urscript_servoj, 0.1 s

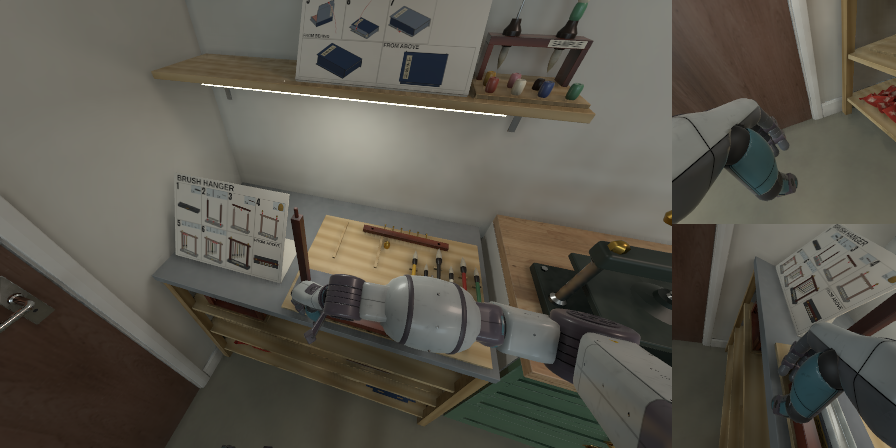R joints 51 35 -77 119 23 -64 42, 479 61 833, 0 0 -100, 75 66 0, 34, tips 21 31 153, 30 85 154, 5 86 155. L joints -6 24 -43 67 -42 -61 155, 215 324 365, 25 1 -97, -25 -97 -7, 40, tips 21 -27 153, 30 -88 154, 6 -88 155. Torso joints 553. Base. Camera 131 -2 1537, 72 -2 -70, -3 -100 0
servoj([0.8868, 0.6128, -1.3525, 2.0758, 0.4045, -1.1156, 0.7248]) # right
rq_move(183) # right
set_thumb([0.021, 0.031, 0.153]) # right
set_index([0.030, 0.085, 0.154]) # right
set_middle([0.005, 0.086, 0.155]) # right
servoj([-0.1038, 0.4117, -0.7486, 1.1773, -0.7345, -1.0685, 2.7073]) # left
rq_move(168) # left
set_thumb([0.021, -0.027, 0.153]) # left
set_index([0.030, -0.088, 0.154]) # left
set_middle([0.006, -0.088, 0.155]) # left
set_torso([0.553])
set_base([0.000, 0.000, 0.0000])

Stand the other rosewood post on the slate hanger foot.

servoj([0.8841, 0.6684, -1.3568, 2.1115, 0.4093, -1.0950, 0.7270]) # right
rq_move(184) # right
set_thumb([0.022, 0.031, 0.153]) # right
set_middle([0.005, 0.085, 0.154]) # right
servoj([-0.1031, 0.4122, -0.7480, 1.1793, -0.7342, -1.0696, 2.7062]) # left
rq_move(169) # left
set_thumb([0.022, -0.027, 0.153]) # left
set_index([0.030, -0.088, 0.155]) # left
set_middle([0.006, -0.088, 0.154]) # left
set_base([0.000, 0.000, -0.0003])
